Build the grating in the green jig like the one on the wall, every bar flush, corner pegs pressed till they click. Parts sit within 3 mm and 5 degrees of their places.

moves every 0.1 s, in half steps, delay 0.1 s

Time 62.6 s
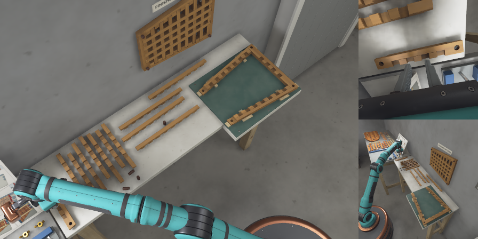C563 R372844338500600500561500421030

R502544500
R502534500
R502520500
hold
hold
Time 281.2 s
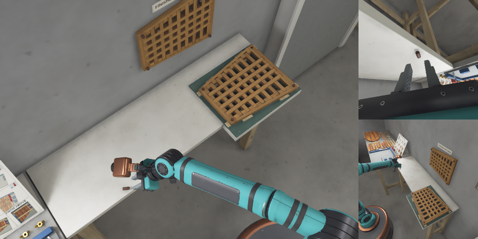C563 R446843356437577494511501401028

hold
hold
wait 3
R504498501
hold
hold
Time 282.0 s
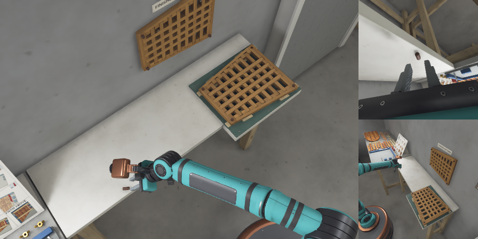C563 R445844356436577494511501401028

hold
R494508499
R484520499
R474534497
R468540496
R472536497
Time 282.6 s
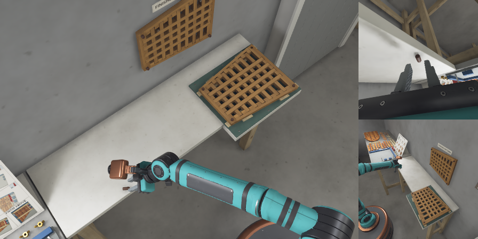C563 R442849356436577494511501401028

R478528498
R488516498
hold
hold
R502496498498500500472
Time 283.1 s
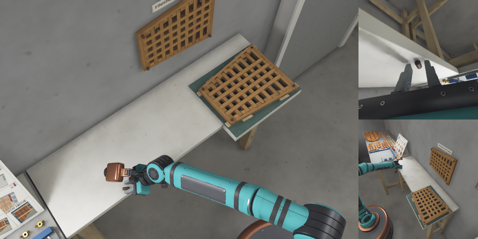C563 R439853356436577494511501401028

hold
R502496500
hold
R502494500
R502478500
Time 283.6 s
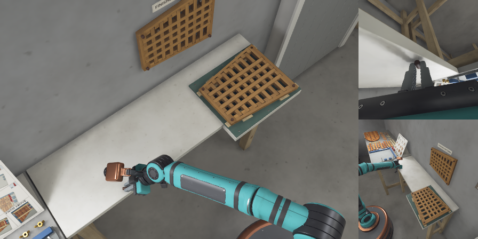C563 R439853356436577493511500401011

R502462500502498500500
R502454500508494501500
R502458500516490501500
R502468502524484500500
R502478502533478498500
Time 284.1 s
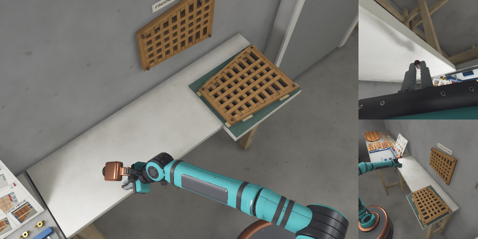C563 R439846356436577495516507401011

R502484502537474497500
R501486504541472497500
R499486504541472495500
R499488506541472495500
R497488506540472493500
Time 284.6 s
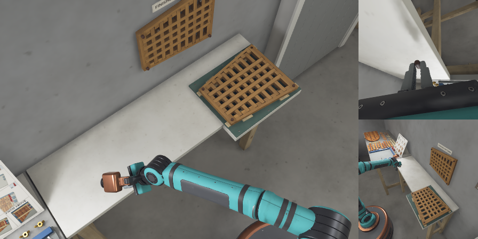C563 R438843357438579505534532412011

R497488506540472493500
R495488505540472493500
R495490507540472493500
R495492507540472491500
R495494507540472491500
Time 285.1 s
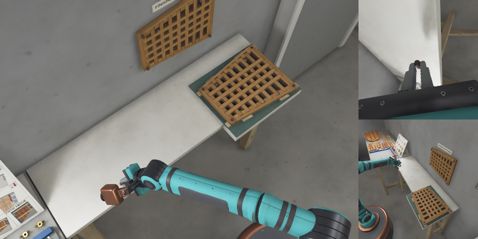C563 R437842358440579515552553433011

R493494507541472489500
R493494507539472489500
R493496507539472487500
R493496507539472487500
R495498507539472485500
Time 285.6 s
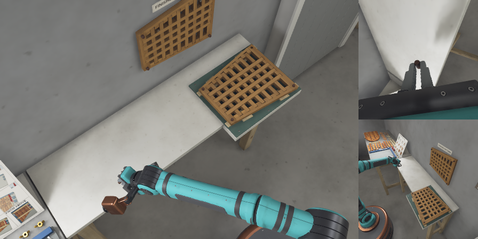C563 R435842360443578526568563462011

R495498507539472485500
R495500507537472484500
R495500507537472484500
R495502507538472482500
R495502507538474480500
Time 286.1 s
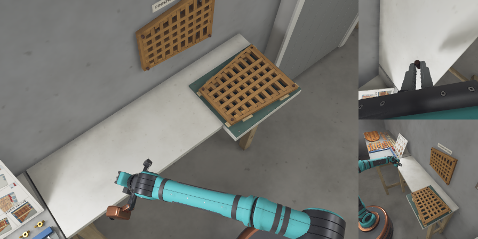C563 R434842361445576535579560494011

R497504506538474480500
R497504506538474480500
R499504506536474480500
R499504504536474478500
R499506504536474478500
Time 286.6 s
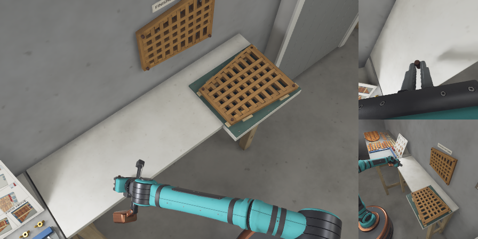C563 R432844362448573545585546524011

R501506504537474476500
R501506504537476476500
R501506504535476476500
R501506504535478476500
R501506504533478475500
